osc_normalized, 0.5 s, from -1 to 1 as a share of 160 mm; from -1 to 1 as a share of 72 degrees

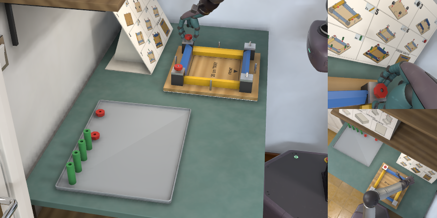R 608 -105 891, -1 1 -100, 86 -51 -1, 38, tips 15 20 124, 24 74 125, 6 73 125, -10 40 66, -22 39 59. Base. Camera 414 1660 1755, 14 -81 -57, -99 -17 0

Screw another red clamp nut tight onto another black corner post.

[0.006, -0.008, 0.006, 0.000, -0.005, 0.390, 0.21, 0.000, 0.000, 0.000, 0.000, 0.000, 0.000, 0.000, 0.000, 0.000, 0.000, 0.000, 0.000, 0.000, 0.000, 0.000, 0.000, 0.000, 0.000]
